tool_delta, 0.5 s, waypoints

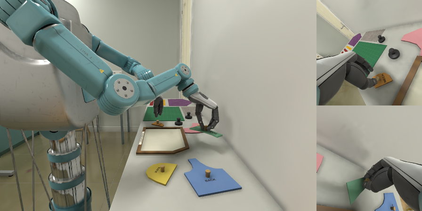R 182 235 669, 0 100 -1, 95 0 -32, 8, tips 15 35 124, 22 58 126, 4 58 125. L -4 257 933, 0 100 0, -37 0 -93, 24, tips 15 -28 124, 21 -66 126, 4 -66 125. Base. Camera 319, 0 22 98, 100 1 0

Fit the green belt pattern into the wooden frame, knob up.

R488467499500499457492t500504499i500497499m500499499 L500500500500500500501t500501500i500500500m500500500 B500500500
